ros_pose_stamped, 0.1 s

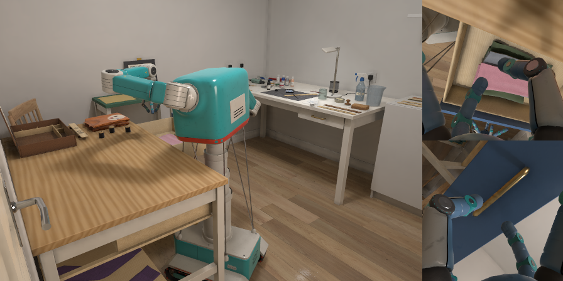R 314 -480 719, 46 82 -35, 16 31 94, 34, tips 0 -24 123, 96 0 108, 0 24 123, -97 0 108. L 380 0 940, -1 0 -100, 79 62 -1, 21, tips 0 17 123, 96 0 109, 0 -17 123, -96 0 108. Base. Camera -637 1358 1383, 41 -84 -35, -90 -43 -2
right_pose: {position: {x: 0.3140, y: -0.4805, z: 0.7189}, orientation: {x: 0.202, y: 0.795, z: 0.553, w: 0.146}}
right_gripper: {position: 0.0341}
right_thumb: {thumb_x: 0.0000, thumb_y: -0.0235, thumb_z: 0.1228}
right_index: {index_x: 0.0964, index_y: 0.0000, index_z: 0.1085}
right_middle: {middle_x: 0.0000, middle_y: 0.0239, middle_z: 0.1230}
right_ring: {ring_x: -0.0966, ring_y: 0.0000, ring_z: 0.1083}
left_pose: {position: {x: 0.3803, y: 0.0002, z: 0.9399}, orientation: {x: -0.437, y: -0.899, z: 0.002, w: 0.002}}
left_gripper: {position: 0.0207}
left_thumb: {thumb_x: 0.0000, thumb_y: 0.0171, thumb_z: 0.1232}
left_index: {index_x: 0.0960, index_y: 0.0000, index_z: 0.1088}
left_middle: {middle_x: 0.0000, middle_y: -0.0170, middle_z: 0.1232}
left_ring: {ring_x: -0.0964, ring_y: 0.0000, ring_z: 0.1084}
base: {forward: 0.0000, left: 0.0000, turn_left: 0.000}

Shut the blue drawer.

right_pose: {position: {x: 0.3168, y: -0.4746, z: 0.7162}, orientation: {x: 0.202, y: 0.795, z: 0.553, w: 0.146}}
right_gripper: {position: 0.0340}
right_thumb: {thumb_x: 0.0000, thumb_y: -0.0236, thumb_z: 0.1228}
right_index: {index_x: 0.0959, index_y: 0.0000, index_z: 0.1091}
right_middle: {middle_x: 0.0000, middle_y: 0.0240, middle_z: 0.1229}
right_ring: {ring_x: -0.0966, ring_y: 0.0000, ring_z: 0.1084}
left_pose: {position: {x: 0.3805, y: 0.0002, z: 0.9399}, orientation: {x: -0.437, y: -0.899, z: 0.002, w: 0.002}}
left_gripper: {position: 0.0210}
left_thumb: {thumb_x: 0.0000, thumb_y: 0.0175, thumb_z: 0.1228}
left_index: {index_x: 0.0965, index_y: 0.0000, index_z: 0.1087}
left_middle: {middle_x: 0.0000, middle_y: -0.0164, middle_z: 0.1231}
left_ring: {ring_x: -0.0963, ring_y: 0.0000, ring_z: 0.1085}
base: {forward: 0.0000, left: 0.0000, turn_left: -0.001}
